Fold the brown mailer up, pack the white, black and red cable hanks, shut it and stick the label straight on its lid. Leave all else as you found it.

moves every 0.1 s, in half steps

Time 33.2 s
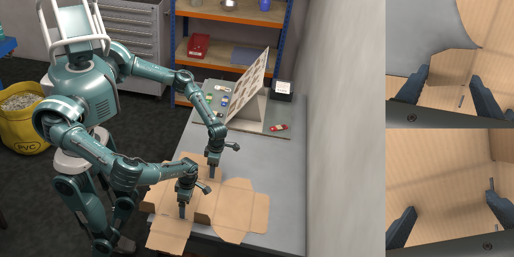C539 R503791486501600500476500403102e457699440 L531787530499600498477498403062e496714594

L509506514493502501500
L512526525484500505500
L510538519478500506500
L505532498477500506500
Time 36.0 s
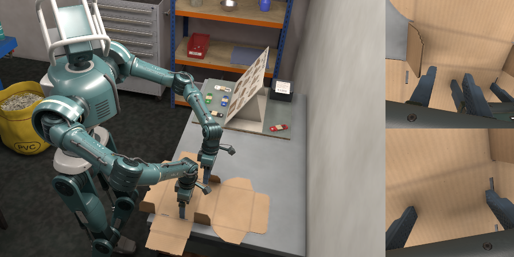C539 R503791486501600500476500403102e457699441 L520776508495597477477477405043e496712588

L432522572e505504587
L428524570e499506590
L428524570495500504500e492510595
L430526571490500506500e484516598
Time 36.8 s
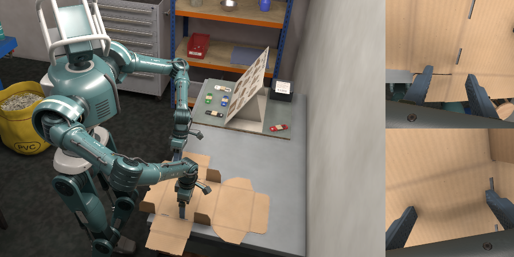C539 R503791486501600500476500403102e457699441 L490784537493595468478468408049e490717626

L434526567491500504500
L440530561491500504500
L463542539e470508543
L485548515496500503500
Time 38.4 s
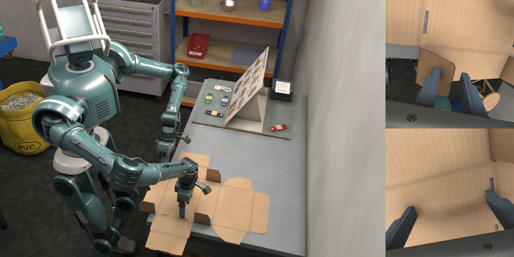C539 R503791486501600500476500403102e457699441 L478782523491591459479458412025e490721621

L498552470
L502544480
L505534491
L505522496
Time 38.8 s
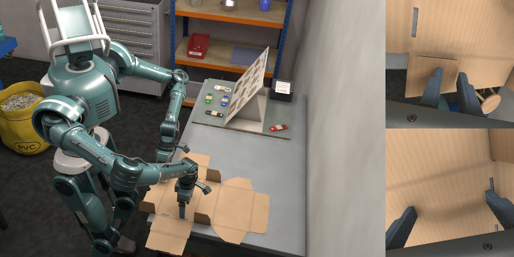C539 R503791486501600500476500403102e457699441 L477789519490591459479458412022e489726616

L505492498507500499500
L505464496515500497500
L502436488523500494500
L500424484529504493518e533442427
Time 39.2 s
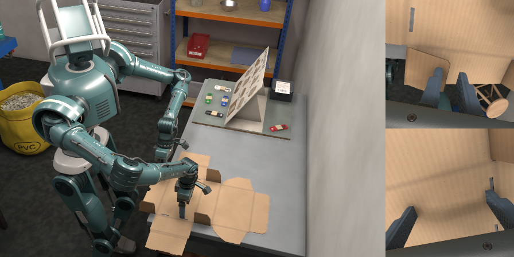C539 R503791486501600500476500403102e457699440 L477780518493595470478469407022e492722610

L504430502525522488500
L509446525517540486526
L511468535512550486500
L509482530510552485517
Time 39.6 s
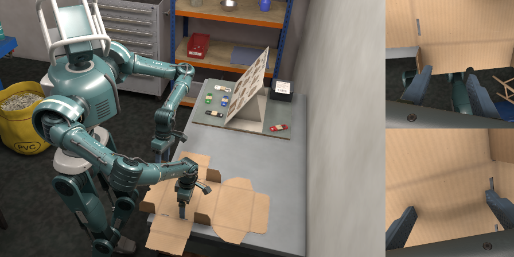C539 R503791486501600500476500403102e457699440 L477769522498599483450484415056e497711604

L509494525510552485500
L511498522510552485509
L509502521510552485500
L508502518510552485509e505472491
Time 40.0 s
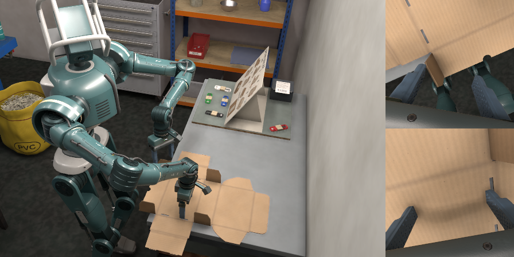C539 R503791486501600500476500403102e457699440 L478768527504599490421497439073e498706604

L510504519510552485500
L511504517510552485509
L511504517510552485500
L509504516510550485509
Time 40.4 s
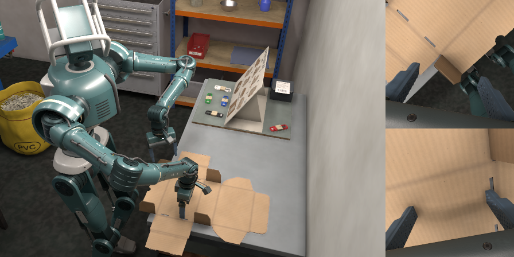C539 R503791486501600500476500403102e457699440 L479768530513599494404511473091e498701603

L509506516510550485500
L509508516510552485510
L509516516510552485500
L510528515510548485506e502488496
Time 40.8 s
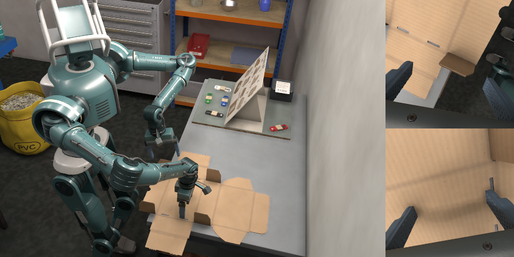C539 R503791486501600500476500403102e457699440 L480770534523597495403523511109e499698603

L509558509507532490500
L507582504502516496500
L504564500
L504528500
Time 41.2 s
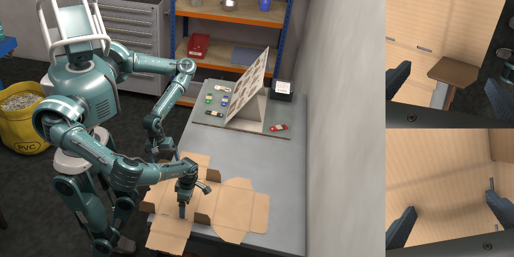C539 R503791486500600500476500403102e457699440 L480782535525597494406526522110e498703602

hold
hold
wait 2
L507502499
L510504499
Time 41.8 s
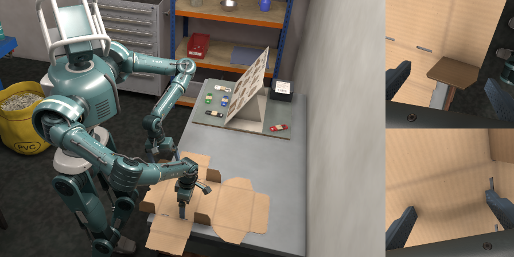C539 R503791486501600500476500403102e457699441 L480782535525597494406526522110e498704602

L511504497
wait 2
L504504500
L506502501
L512500504
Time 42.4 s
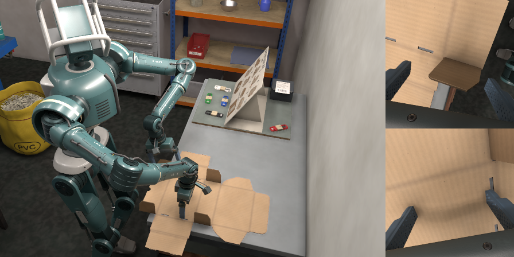C539 R503791486501600500476500403102e457699441 L481783535525597494406526522110e498704602

L518498505
L521498502
L524494497
L531480494
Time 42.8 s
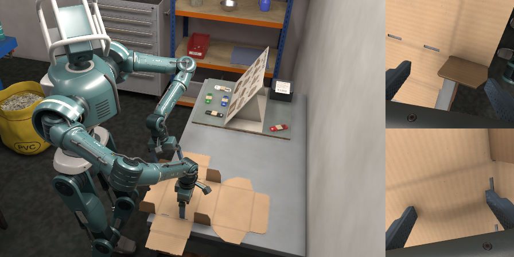C539 R503791486501600500476500403102e457699441 L484781535525597494406526522110e498702604

L539464491
L546460491
L552466487
L558476486
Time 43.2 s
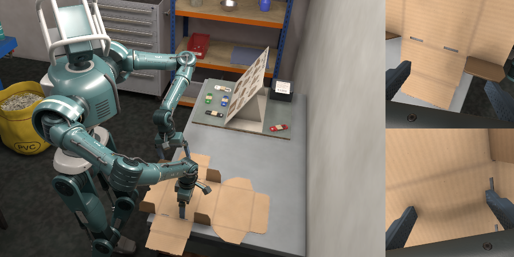C539 R503791486501600500476500403102e457699441 L492773533525597494406526522110e499697605

L563484484e501482498
L565496485e501484494
L565506485e501496494
Re509516514 L559516487
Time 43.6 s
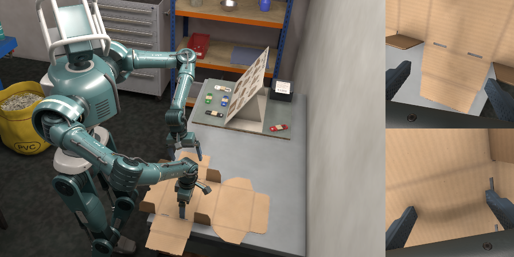C539 R503791486501600500476500403102e457700441 L504771530525597494406526522110e499694605

L550522488
L532522492
L515522497
L507514499
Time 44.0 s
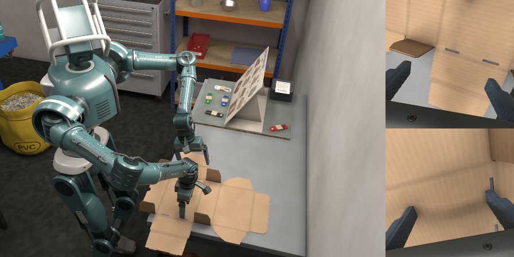C539 R503791486501600500476500403102e457699441 L511775529525597494406526522110e499696603

hold
hold
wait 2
L504506500
hold
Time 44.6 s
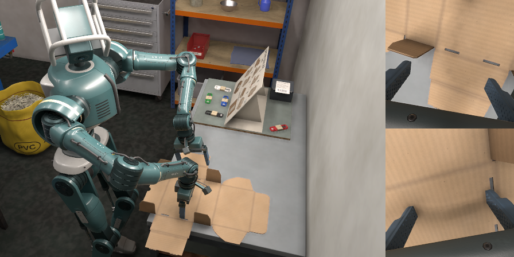C539 R503791486501600500476500403102e457699441 L510775529525597494406526522110e499697603

hold
hold
L466514509
L428522520
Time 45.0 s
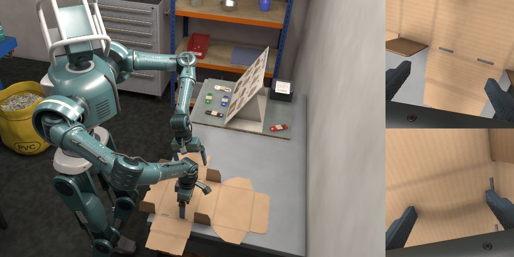C539 R503791486500600500476500403102e457699441 L508776529525597494406526522110e499697603

L409528526
L409526526
L411526522
L418524517502500501500e499520481
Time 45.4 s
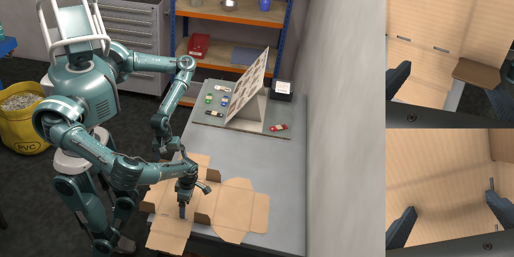C539 R503791486501600500476500403102e457699441 L488781535526596494406526522110e498702605

L448518499
L484508483
L509502480
L517500489
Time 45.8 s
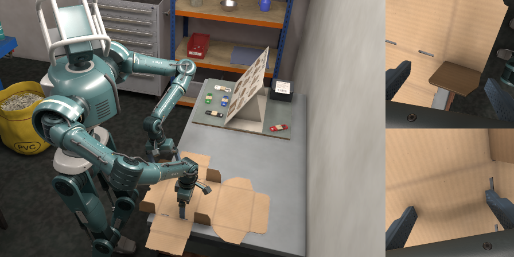C539 R503791486501600500476500403102e457699441 L481783533526596494406526522110e498704600

L523498494
L528492495
L533478493
L539464491
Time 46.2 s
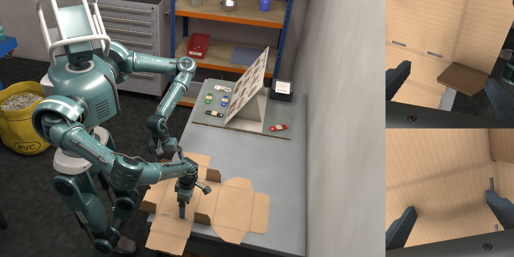C539 R503791486501600500476500403102e457699441 L485779532524597495406525522110e498702601

L551460489
L564466487
L574476485
L577486483
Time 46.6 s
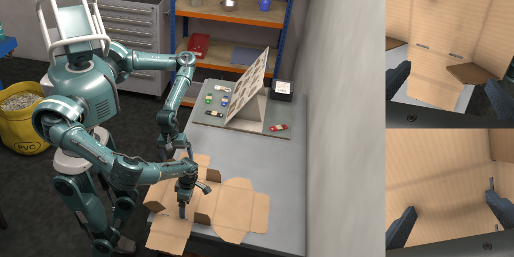C539 R503791486501600500476500403102e457699441 L495771529523597495405524522110e499696602

L577500483e501490498
L575510484e500496491
L567520486
L556526489
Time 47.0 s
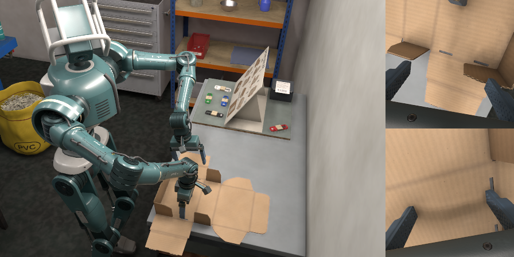C539 R503791486501600500476500403102e457699441 L508772526524597495406525522110e499695601

L535528494
L517528498
L517526498
hold
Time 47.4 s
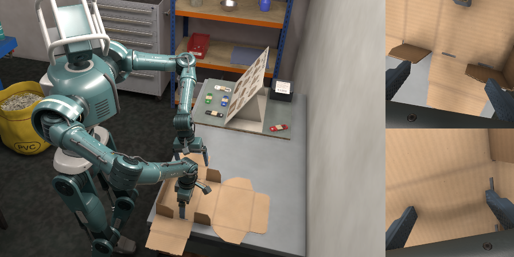C539 R503791486501600500476500403102e457699441 L509773526522597495405522522110e499697600

hold
R497508501499498502500
R496478498498498504467
R503440490501498510500
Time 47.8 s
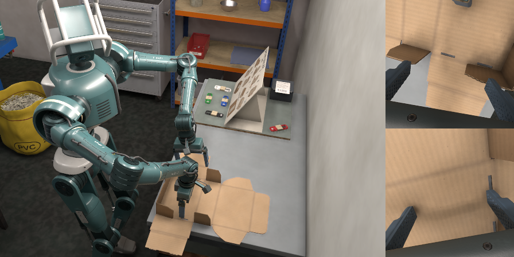C539 R502788486499600499477499403100e457698440 L509773526520598495405520523110e499697600

R515410481505498516460
R525410470506500522460
R536424463506500523500
R550456450506500526500
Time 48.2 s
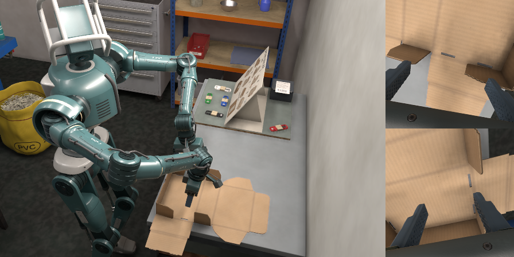C539 R508770480485599504477500403064e456692439 L509773526520598495405521523110e499697600

R560488439506500526473e533518548
R555512441506500522500
R547516450505500516500
R536524458501500514488
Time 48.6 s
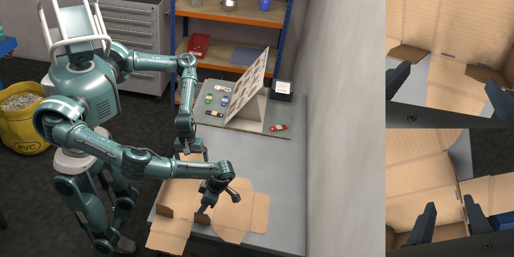C539 R518771468470595508477501403037e463697449 L509773526520598496405520523110e499697600

R514544474501500510500
R494564490500500504500
R488552496
R496524498
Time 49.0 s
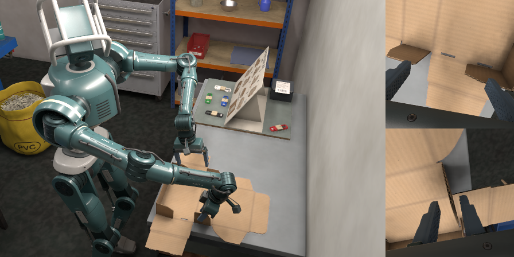C539 R517780466466594508477500403030e465705455 L509773526520598496405520523110e499697600

hold
R503504499500500500470
hold
hold
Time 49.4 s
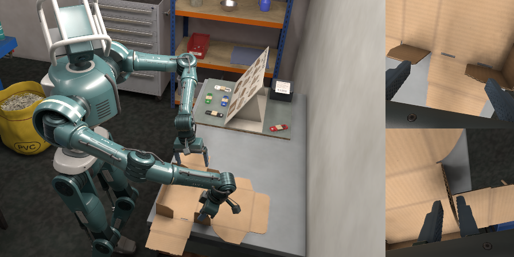C539 R517781466467594508477500403021e465705455 L509773526520598495405521523110e499697600

hold
hold
hold
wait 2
R504502500498500499500
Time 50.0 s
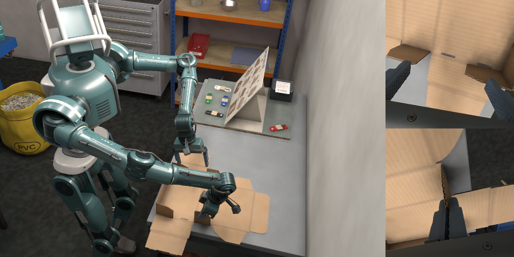C539 R517780466467594508477500403002e464705455 L509773526520598495405521523110e499697600

R500500500497500489500
R496498500494500477500e468460433
R491496500493500467500
R488496501492500464500
